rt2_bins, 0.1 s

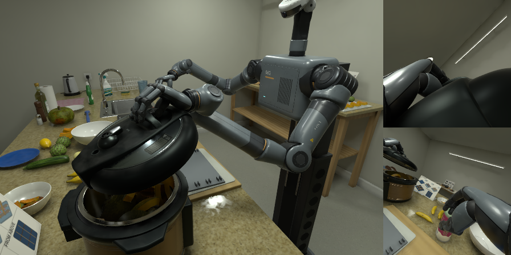R 558 -365 320, 27 46 -84, 85 30 44, 27, tips 17 25 124, 25 68 125, 6 68 125, -13 40 67. L 746 242 427, 82 29 -49, -46 -16 -87, 0, tips 16 -39 122, 24 -50 124, 6 -46 122, -13 -48 119. Base. Camera 778 748 598, -29 -87 -39, -94 33 -2

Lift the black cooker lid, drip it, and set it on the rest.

0 128 128 128 128 128 128 184 128 128 128 128 128 128 128 128 128 128 128 128 128 128 128 128 128 128 255 128 128 128 128 128 128 128 128 128 128 128 128 128 128 126
